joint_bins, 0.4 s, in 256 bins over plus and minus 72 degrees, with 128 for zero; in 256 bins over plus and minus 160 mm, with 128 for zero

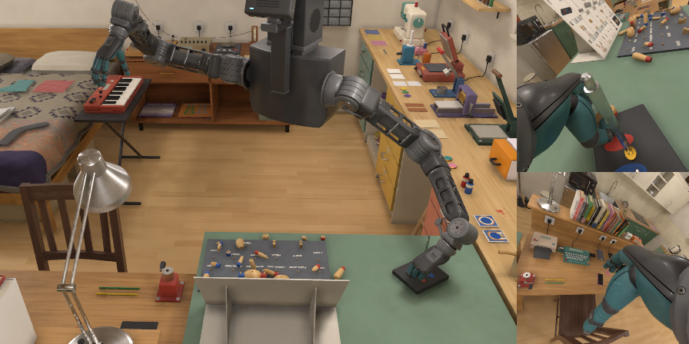R joints 107 79 -67 103 -93 95 -157, 478 -434 609, 0 0 -100, 100 0 0, 96, tips 15 -12 123, 21 106 124, 4 106 125, -13 107 122. L joints -34 49 31 72 104 -69 -73, 268 616 50, -8 -23 -97, -90 43 -2, 7, tips 17 -29 107, 19 -56 109, 6 -44 65, -10 -42 57. Torso joints 759. Base. Camera 1553 795 1186, -73 -45 -52, -52 85 0

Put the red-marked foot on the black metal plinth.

128 128 128 128 128 128 128 255 128 128 128 128 128 128 128 128 128 128 128 128 131 129 126 118 129 119 113 0 128 128 128 128 128 128 128 128 128 128 128 128 128 128 128 128
